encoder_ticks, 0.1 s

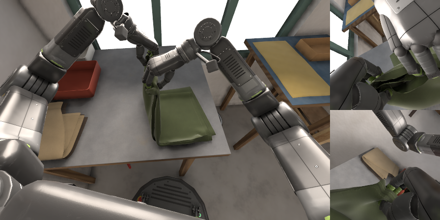R joints 68 5 -50 81 98 -84 -50, 413 123 187, -14 28 -95, -42 85 31, 0, tips 18 47 120, 18 63 126, 4 59 126, -13 54 122, -27 55 109. L joints 74 41 -50 93 84 -87 -15, 519 180 190, -7 10 -99, -49 86 12, 0, tips 19 -47 121, 22 -62 126, 3 -59 124, -12 -55 122, -28 -57 109. Torso joints 249. Base. Head 12 52. Camera 105 18 545, 54 13 -83, 21 -98 -2
2821,2102,1479,2966,3168,1092,1476,0,18,47,120,18,63,126,4,59,126,-13,54,122,-27,55,109,2895,2519,1475,3107,2999,1056,1874,0,19,-47,121,22,-62,126,3,-59,124,-12,-55,122,-28,-57,109,249,0,0,2048,2184,2640

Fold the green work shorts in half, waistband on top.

2807,2124,1498,2963,3184,1085,1453,0,20,73,104,20,36,115,5,47,120,-13,53,122,-27,55,109,2911,2481,1456,3080,2976,1048,1887,0,20,-74,103,20,-38,116,4,-49,120,-12,-55,122,-28,-58,109,249,0,0,2048,2184,2640
